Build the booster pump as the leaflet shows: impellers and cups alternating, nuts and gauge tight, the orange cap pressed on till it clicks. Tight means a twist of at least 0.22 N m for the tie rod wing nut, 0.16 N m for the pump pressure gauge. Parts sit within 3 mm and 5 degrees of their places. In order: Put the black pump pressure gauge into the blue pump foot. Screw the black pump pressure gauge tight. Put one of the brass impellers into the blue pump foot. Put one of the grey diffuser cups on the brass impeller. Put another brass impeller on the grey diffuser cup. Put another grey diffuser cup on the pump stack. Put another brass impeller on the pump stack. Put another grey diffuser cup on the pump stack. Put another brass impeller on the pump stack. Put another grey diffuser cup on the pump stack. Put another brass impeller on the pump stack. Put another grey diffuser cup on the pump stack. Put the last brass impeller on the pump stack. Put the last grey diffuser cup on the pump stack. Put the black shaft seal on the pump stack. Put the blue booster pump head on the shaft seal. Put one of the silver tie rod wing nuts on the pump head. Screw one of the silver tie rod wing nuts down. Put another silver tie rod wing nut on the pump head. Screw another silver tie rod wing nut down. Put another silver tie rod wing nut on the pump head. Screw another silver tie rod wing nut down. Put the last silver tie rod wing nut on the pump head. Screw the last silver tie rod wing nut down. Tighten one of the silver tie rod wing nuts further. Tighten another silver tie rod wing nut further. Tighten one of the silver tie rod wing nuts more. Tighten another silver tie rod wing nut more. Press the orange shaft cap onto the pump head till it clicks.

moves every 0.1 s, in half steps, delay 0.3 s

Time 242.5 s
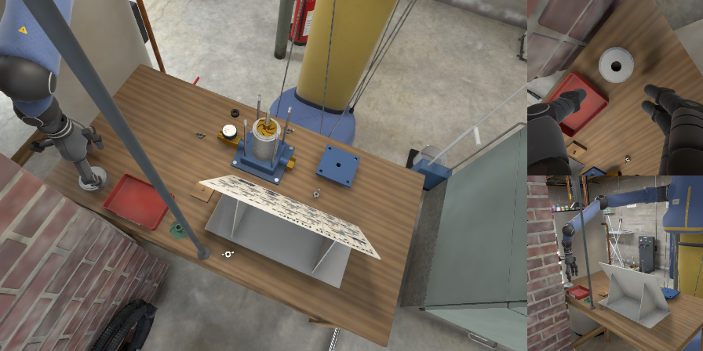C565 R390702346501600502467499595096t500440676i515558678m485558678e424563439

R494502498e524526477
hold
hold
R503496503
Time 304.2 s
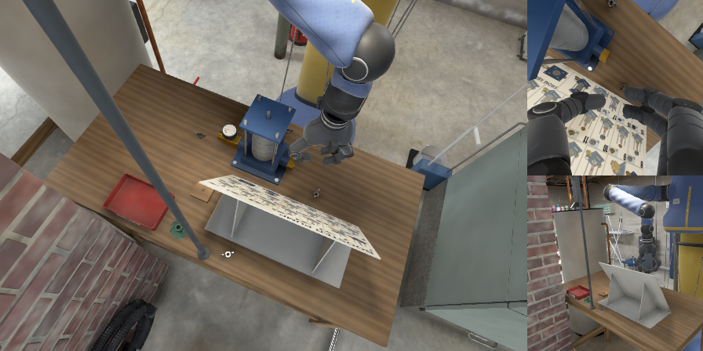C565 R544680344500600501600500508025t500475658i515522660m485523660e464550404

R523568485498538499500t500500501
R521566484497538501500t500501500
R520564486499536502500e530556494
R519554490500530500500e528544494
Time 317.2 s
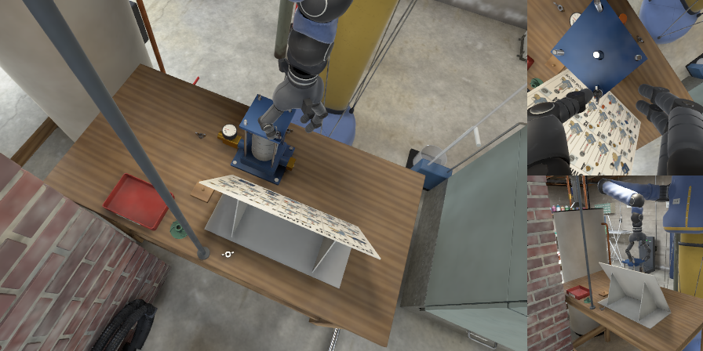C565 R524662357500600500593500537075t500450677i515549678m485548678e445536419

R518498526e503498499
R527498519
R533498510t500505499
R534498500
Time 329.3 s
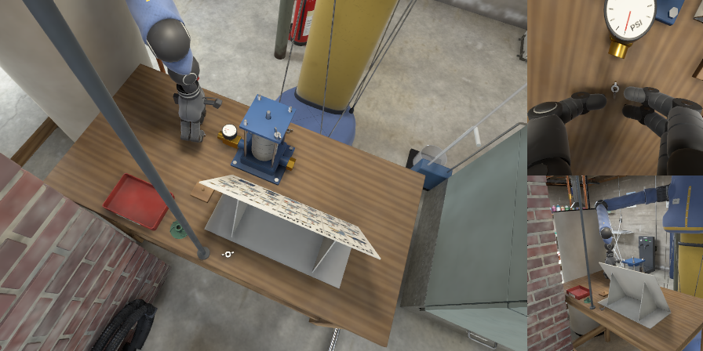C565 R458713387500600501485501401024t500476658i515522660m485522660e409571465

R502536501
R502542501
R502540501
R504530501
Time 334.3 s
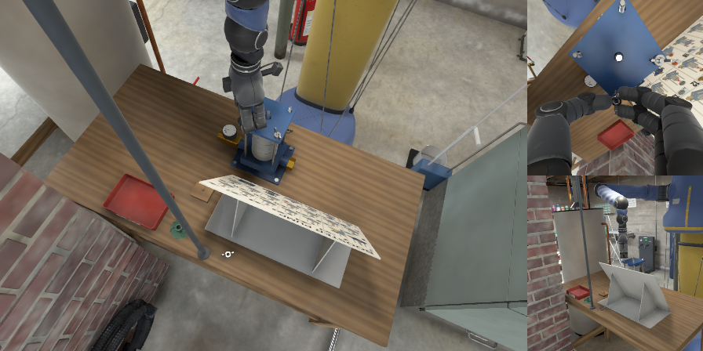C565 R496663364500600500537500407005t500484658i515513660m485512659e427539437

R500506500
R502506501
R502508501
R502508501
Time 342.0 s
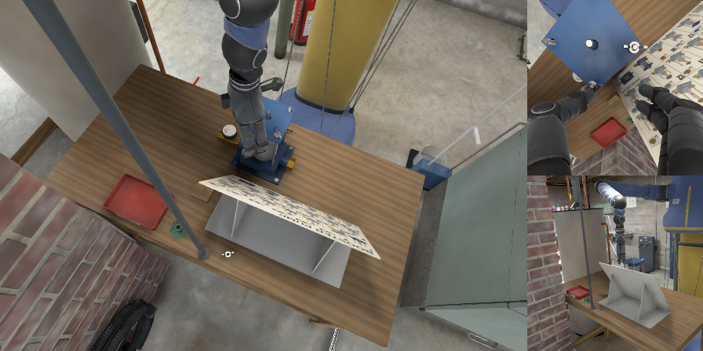C565 R497663353500600500537500407073t500453676i515549678m485548678e433534431

R531498486t500501500
R525498479t500503500
R517496472t500505500
R508496469t500507500
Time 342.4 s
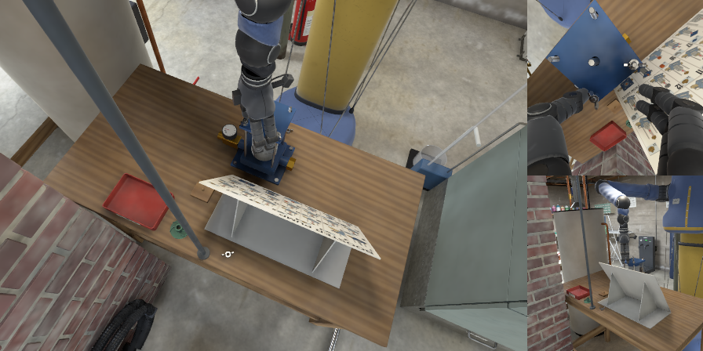C565 R503663355500600500537500407081t500445676i515549678m485548678e435535429

R496498471t500508500e513500488
R486498474t500507500
R477498481t500506500
R473498492
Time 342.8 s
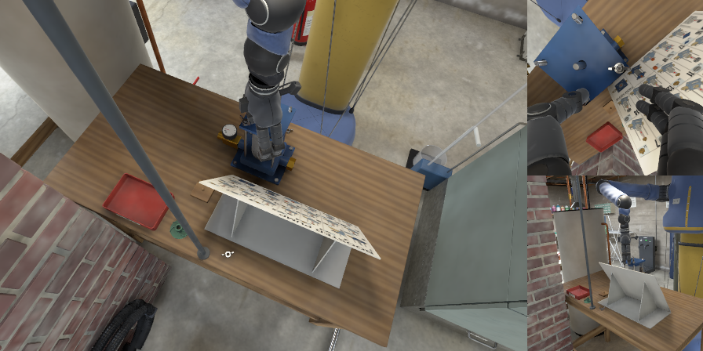C565 R506663350501600501537500407081t500445676i515549678m485548678e439536425

R473498505
R477498515t500498500
R483498521
R490498526t500495501
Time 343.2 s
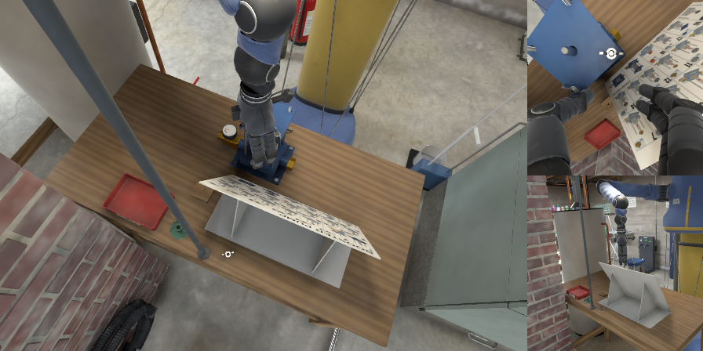C565 R501663346501600501536500407072t500454676i515549678m485548678e439535425

R498498529t500494501
R508498531t500494501e493500508
R518498526t500493500e499496502
R528498521e503500497
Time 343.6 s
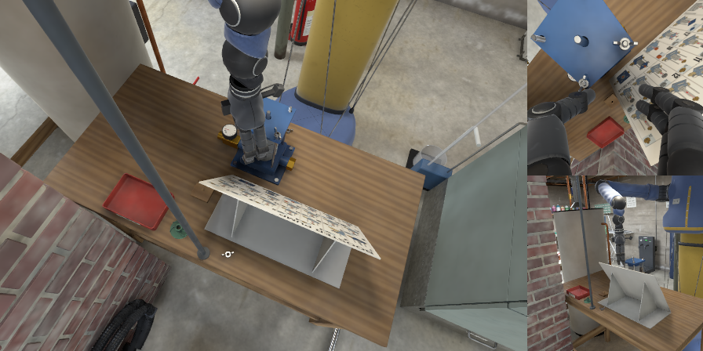C565 R497663349501600500537500407071t500455676i515549678m485548678e434535429

R534496511t500496500e508508490
R535496503
R526498499
Rt500502500
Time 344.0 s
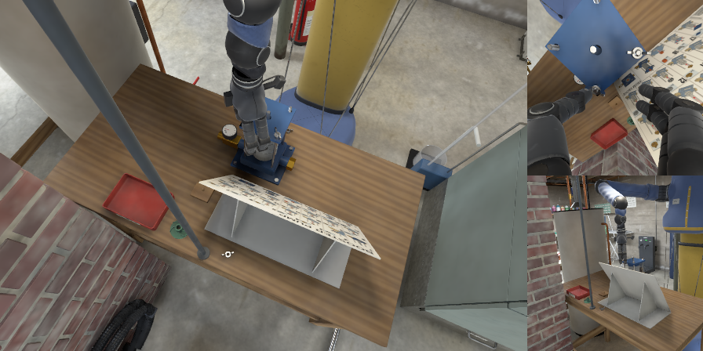C565 R498663355500600500537500407077t500449677i515549678m485548678e433534431

Rt500503500
Rt500504500
R504496500t500505500
R514496492t500506499
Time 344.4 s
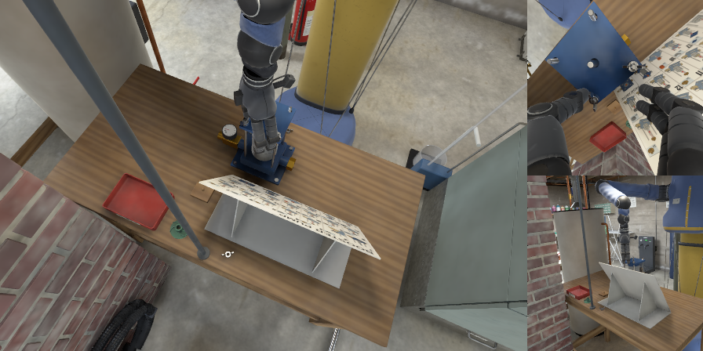C565 R503663355500600500537500407080t500445677i515549678m485548678e435535429

R522496482
R522498476t500506499
R515498471t500507500
R501498470
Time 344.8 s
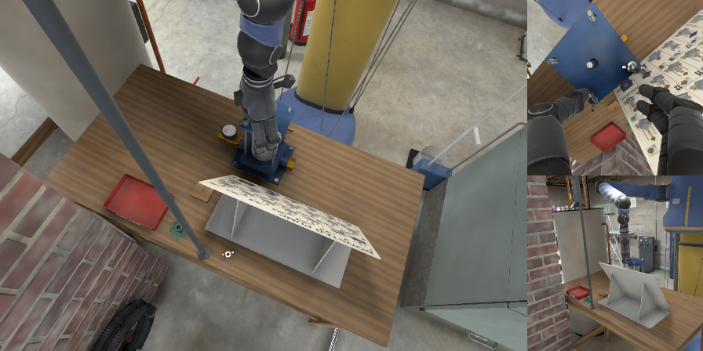C565 R503663355501600500537500407079t500447677i515549678m485548678e435535428

R491498473
R482498480
R476498489
R472498500
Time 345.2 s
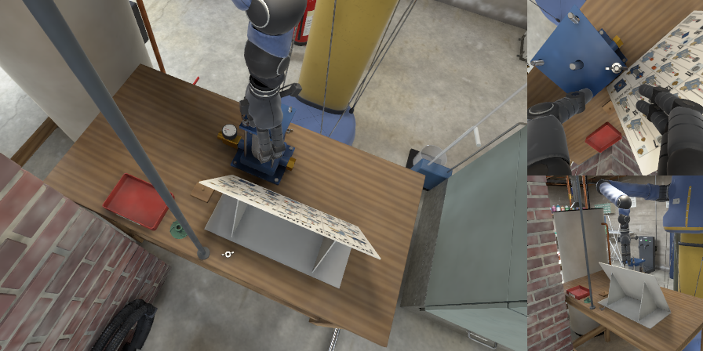C565 R506663349501600501537500407075t500451677i515549678m485548678e439536424

R473498509t500498500
R478498518t500496500
R484498524t500495500
R493498529t500494500
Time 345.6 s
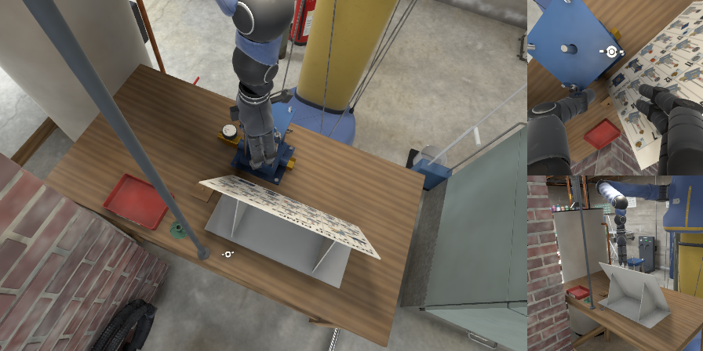C565 R500663346501600500537500407071t500455676i515549678m485548678e438536425

R501498530t500494500
R513498528t500494500e495498509
R522498526t500494501
R532496518
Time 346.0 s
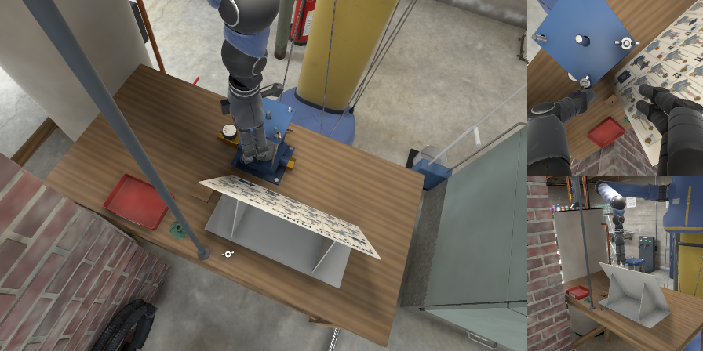C565 R496663350501600500537500407072t500454676i515549678m485548678e434536430

R536494507
R537498499
R531498490t500501500
R515494495t500503500
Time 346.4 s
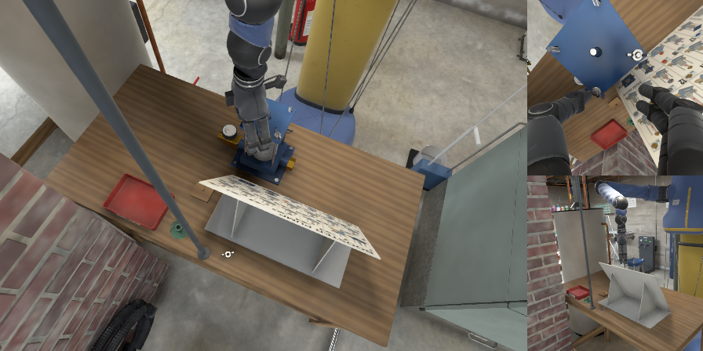C565 R499663355500600500537500407078t500447677i515549678m485548678e433536431

R498490506t500505499
R490480509t500506499
R487472506t500505499
R495468502t500502500
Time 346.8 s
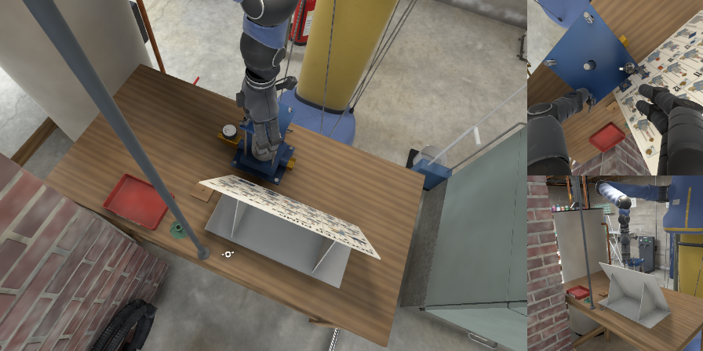C565 R504663354500600500537500407081t500445677i515549678m485548678e435536428

R502472501e501484503
R504482500t500499501
hold
hold
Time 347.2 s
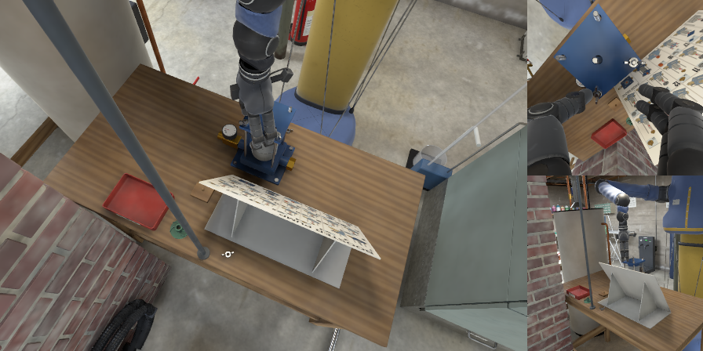C565 R501659356501600500537500407075t500451676i515549678m485548678e433534431

hold
R503490503t500507492i500492490m500492490
R507482505t500512487i500488485m500488485
R514476514t500512484i500487484m500487484
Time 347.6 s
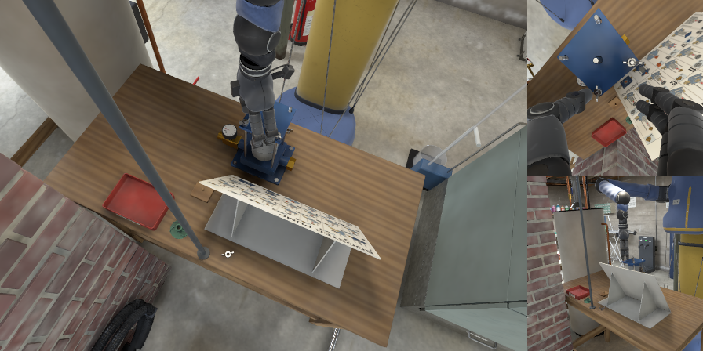C565 R501657355501600500537500407076t500450677i515549678m485548678e433532431

R524474526500502500500t500511489i500489491m500489491e500484504
R537474544499504502500i500489496m500490496e510460502
R548476559501506503500t500504498i500494499m500494499e510458502
R563482575502508501500t500503500i500494500m500495500e503476503
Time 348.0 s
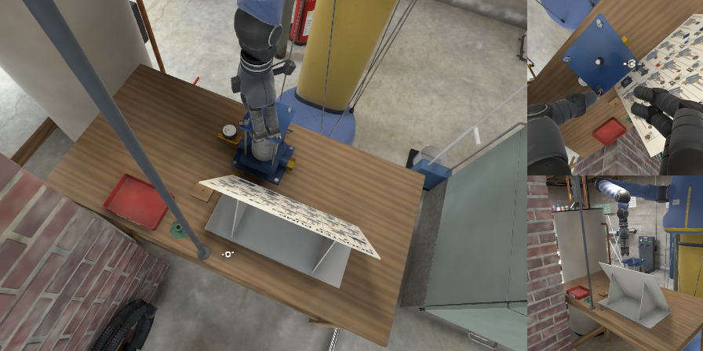C565 R503653357501600500537500407048t500463662i515534662m485534662e433529432

R572492587501508498500t500503500i500495500m500495500e502496501
R573500590500508500500t500506500e504504495
R572506587502508501500t500504499i500499499m500500499e509510486
R565520578503508499500t500507497i500496498m500497498e512524481
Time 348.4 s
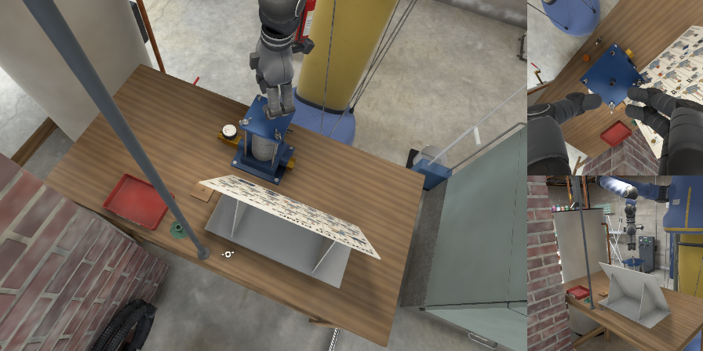C565 R512649369500600500532500405035t500469658i515526660m485526660e435522433

R553538563503506499500t500499500i500499500m500499500e506550479
R539562545502504501500t500502499i500496499m500496499e503574475
R525582529t500500502i500502501m500501501e505578476
R514598514501502498500t500501501m500501501e502576484
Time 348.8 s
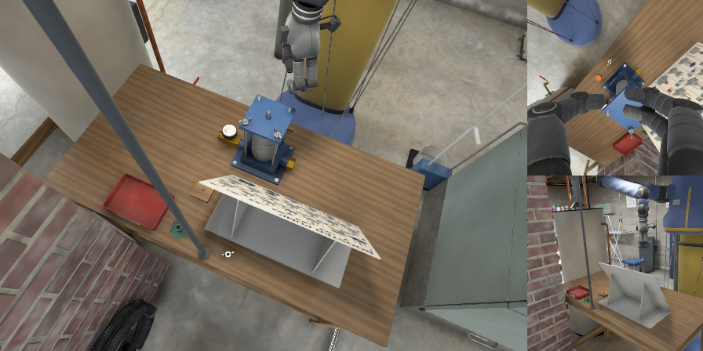C565 R527651388500600500526500404025t500475658i515522659m485523659e437523430

R506612507
R503616503
R502616501e504588491
R502612501e507580494
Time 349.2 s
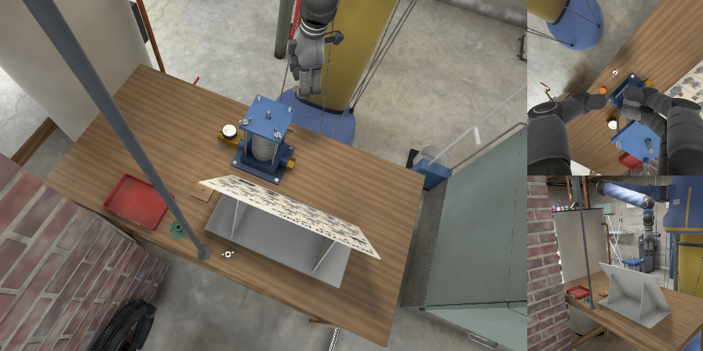C565 R533669395500600501524501403023t500476658i515522660m485522660e439539424

R502606501e507582498
R502588501e503572503
R502568501e506554502
R502546501
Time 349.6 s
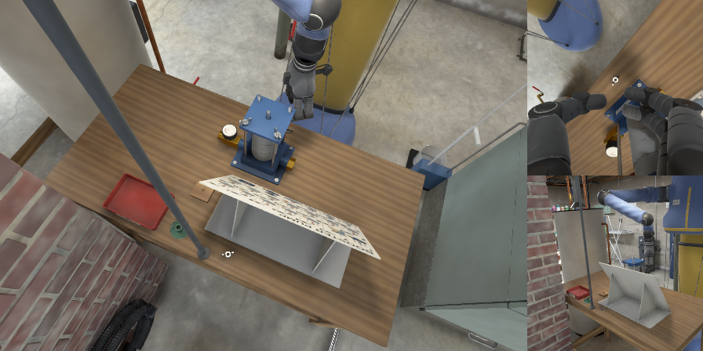C565 R533695395500600501524501403024t500476658i515523660m485522660e442558421

R502526501
R502510501
hold
hold
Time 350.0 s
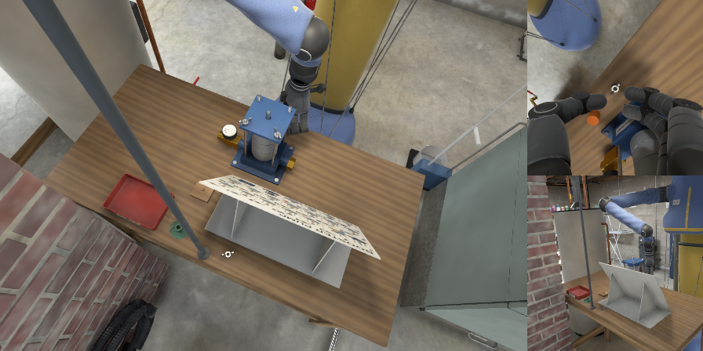C565 R533711395500600501524501403024t500476658i515523660m485522660e443570420

hold
R501504503
R499512502
R500526500
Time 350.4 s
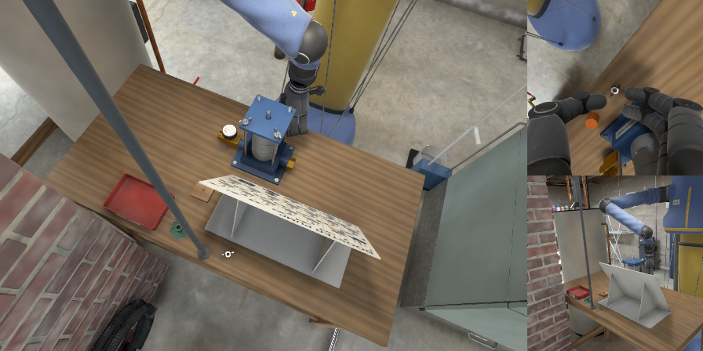C565 R533713395500600500524500403024t500476658i515523660m485522660e443571420

R500538500
R500544500e508532501
R502540501e506524500
R502530501
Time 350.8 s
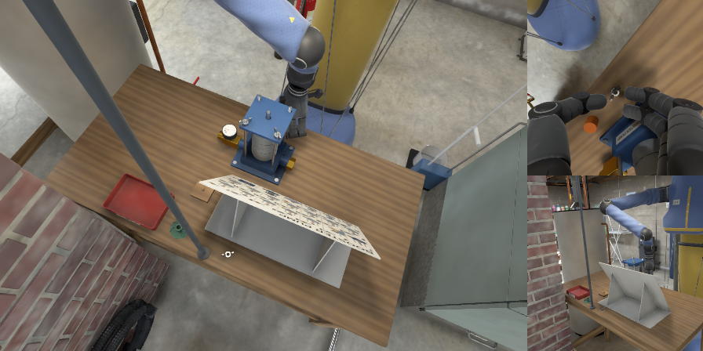C565 R533717395500600501524500403024t500476658i515523660m485522660e443574421

R500518500497500501500
hold
hold
Rt500504500i500496500m500497501
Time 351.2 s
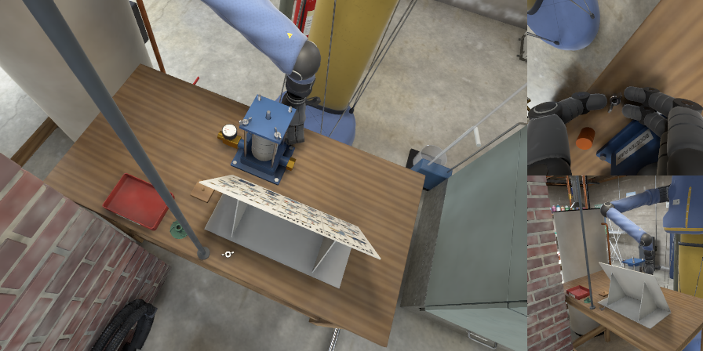C565 R533725395500600500524500403023t500476658i515523660m485521659e445580420

R499504502t500505500i500495500
Ri500495500m500496501
Rt500503501i500495501m500496501
Ri500496501m500496501
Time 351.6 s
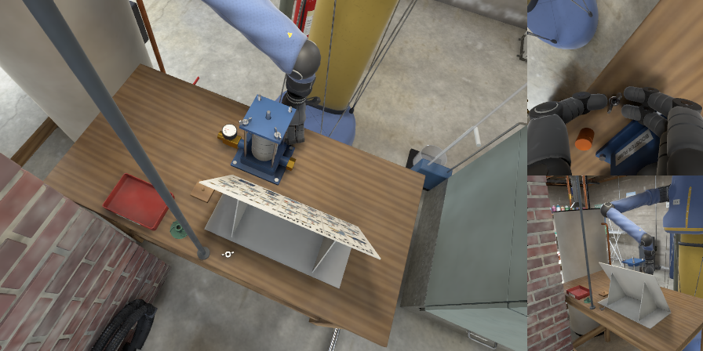C565 R532725395500600498525499403020t500478658i515521660m485520659e445580421

Rt500503500i500495500m500495500
Rt500503500i500495500m500495500
Rt500501500i500499500m500495500
Rt500498500i500501500m500495500
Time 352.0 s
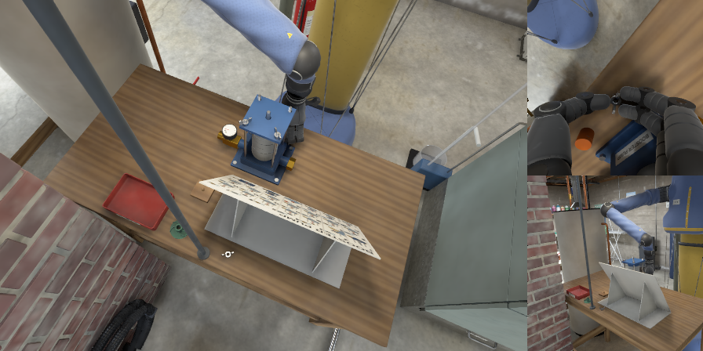C565 R532725395500600499525499403010t500482658i515515660m485515660e445580421

Rm500498500
Rt500502500i500498500
Rt500505499i500496499m500499499
Rt500507497i500495498m500498498
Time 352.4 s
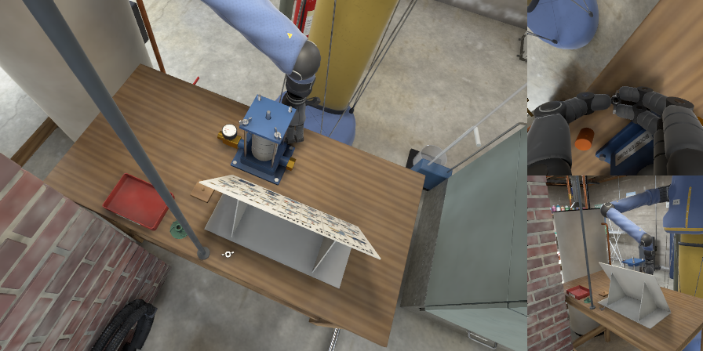C565 R532726395500600499525499403007t500482658i515514659m485510660e445580420

hold
Rt500505498i500495498m500497498
R501494503m500497499
R501484503
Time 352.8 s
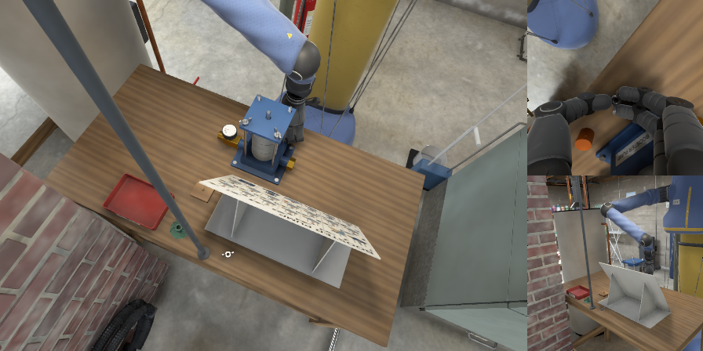C565 R532726395500600499524499403005t500484657i515514659m485510659e445580421

R504464501t500504499i500495499
R505442504502498501500t500503499i500496499m500498499
R507420505e491442496
R509402505500498500500e487430500
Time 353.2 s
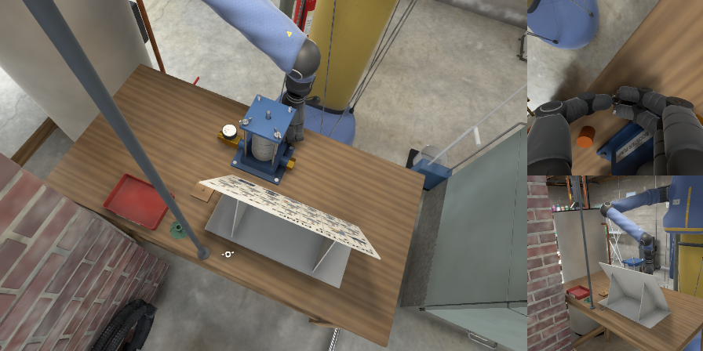C565 R532724395500600499524499403005t500484658i515514660m485510659e445579421

R509390505500496500500t500504498i500495498e486424503
R509384510502494501500t500505497i500494497m500497498e488418504
R512380509502494501500e494418504
R512380509502494501500t500506498i500494497m500496499e493416508
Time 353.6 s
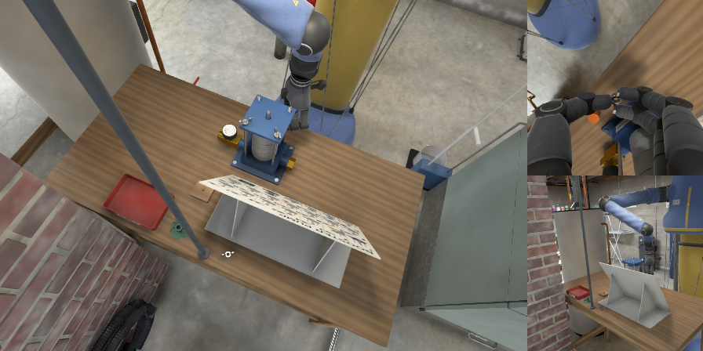C565 R533705396500600499526499403005t500484658i515514660m485510659e443568420

R511386506502496501500e494422511
R507390498502496501500e495422513
R497414484502494501500e494436515
R488434463502494501500
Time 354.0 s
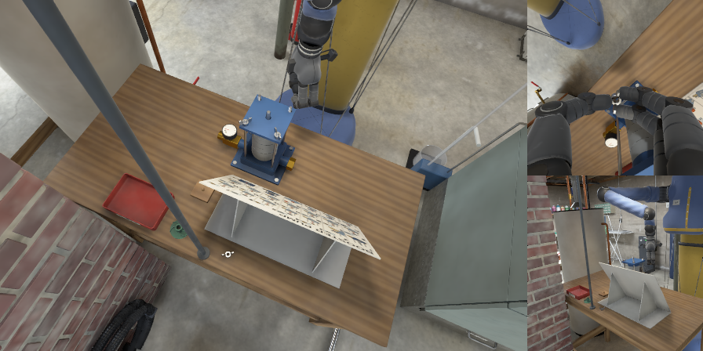C565 R535680398500600499530499405005t500484658i515513660m485510660e441550422

R477462442502494501500
R471482429t500504498i500495498m500498499
R470498431502496501500e497500501
R476504440
